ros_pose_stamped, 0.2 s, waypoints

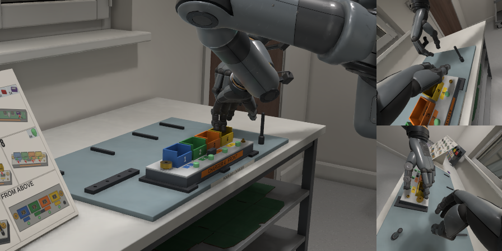R 512 -177 121, 0 1 -100, 47 88 1, 26, tips 17 26 123, 25 68 125, 6 68 124, -13 40 67. L 434 -32 81, 2 -3 -100, -73 68 -4, 20, tips 73 -79 92, 32 -131 107, 6 -101 128, -16 -90 121. Base. Camera -138 1298 476, 45 -85 -26, -88 -47 4
right_pose: {position: {x: 0.5116, y: -0.1773, z: 0.1210}, orientation: {x: -0.242, y: -0.970, z: -0.004, w: 0.001}}
right_gripper: {position: 0.0257}
right_thumb: {thumb_x: 0.0168, thumb_y: 0.0257, thumb_z: 0.1233}
right_index: {index_x: 0.0254, index_y: 0.0678, index_z: 0.1246}
right_middle: {middle_x: 0.0056, middle_y: 0.0680, middle_z: 0.1245}
right_ring: {ring_x: -0.0131, ring_y: 0.0400, ring_z: 0.0668}
left_pose: {position: {x: 0.4345, y: -0.0319, z: 0.0810}, orientation: {x: -0.398, y: 0.917, z: -0.019, w: 0.001}}
left_gripper: {position: 0.0204}
left_thumb: {thumb_x: 0.0730, thumb_y: -0.0794, thumb_z: 0.0919}
left_index: {index_x: 0.0319, index_y: -0.1314, index_z: 0.1072}
left_middle: {middle_x: 0.0056, middle_y: -0.1012, middle_z: 0.1278}
left_ring: {ring_x: -0.0165, ring_y: -0.0901, ring_z: 0.1210}
base: {forward: 0.0000, left: 0.0000, turn_left: 0.000}

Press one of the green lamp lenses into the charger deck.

right_pose: {position: {x: 0.5125, y: -0.1779, z: 0.1201}, orientation: {x: -0.242, y: -0.970, z: -0.004, w: 0.002}}
right_gripper: {position: 0.0261}
right_thumb: {thumb_x: 0.0169, thumb_y: 0.0255, thumb_z: 0.1233}
right_index: {index_x: 0.0253, index_y: 0.0680, index_z: 0.1246}
right_middle: {middle_x: 0.0056, middle_y: 0.0685, middle_z: 0.1244}
right_ring: {ring_x: -0.0131, ring_y: 0.0401, ring_z: 0.0664}
left_pose: {position: {x: 0.4360, y: -0.0367, z: 0.0810}, orientation: {x: -0.394, y: 0.919, z: -0.020, w: 0.000}}
left_gripper: {position: 0.0246}
left_thumb: {thumb_x: 0.0620, thumb_y: -0.1004, thumb_z: 0.0759}
left_index: {index_x: 0.0329, index_y: -0.1394, index_z: 0.1002}
left_middle: {middle_x: 0.0056, middle_y: -0.1422, middle_z: 0.1118}
left_ring: {ring_x: -0.0205, ring_y: -0.1351, ring_z: 0.1050}
base: {forward: -0.0005, left: 0.0000, turn_left: 0.004}
